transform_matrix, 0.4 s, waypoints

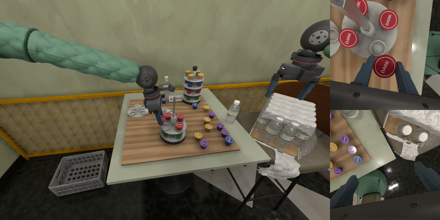R 669 -399 301, 0 0 -100, 0 -100 0, 110. L 615 98 170, 2 -24 -97, -100 -10 0, 41. Base. Camera 147 11 566, 80 11 -59, 14 -99 0
right matrix: 1.000 0.000 -0.002 0.669 0.000 -1.000 -0.001 -0.399 -0.002 0.001 -1.000 0.301; gripper: 0.110
left matrix: 0.094 -0.995 0.019 0.615 -0.965 -0.096 -0.243 0.098 0.244 0.004 -0.970 0.170; gripper: 0.041
base: 0.000 0.000 0.000

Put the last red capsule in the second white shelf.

right matrix: 1.000 0.000 -0.001 0.670 0.000 -1.000 -0.001 -0.400 -0.001 0.001 -1.000 0.301
left matrix: 0.003 -1.000 -0.003 0.637 -0.971 -0.003 -0.240 0.076 0.240 0.004 -0.971 0.142; gripper: 0.038
base: 0.000 0.000 0.001
